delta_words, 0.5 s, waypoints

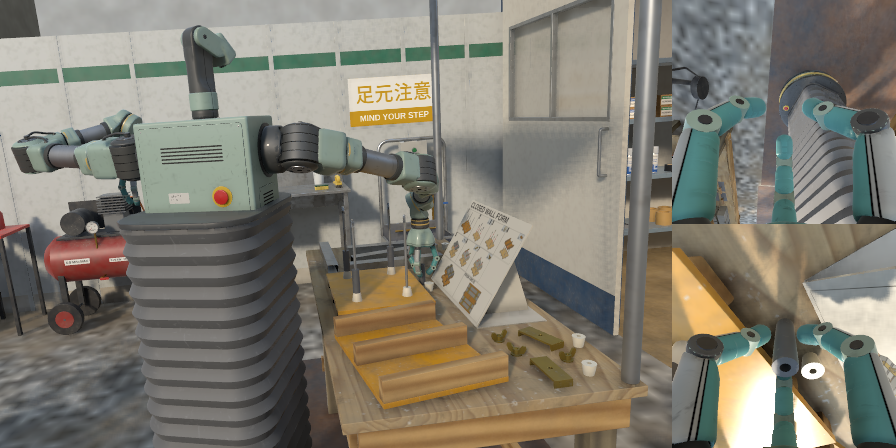R 249 527 1638, 0 100 0, 59 0 -81, 30, tips 0 -23 146, 20 11 147, -20 11 147. L -652 223 1632, 0 100 0, 72 0 69, 41, tips 0 28 146, 25 -14 147, -25 -14 147. Base. Camera 537, -1 21 98, 100 7 0

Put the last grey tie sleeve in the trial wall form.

R right 0 close 16t500508501i493495500m507495500 L right 0 tipaway 0 open 1t500500500i501500500m500500500 B500500500
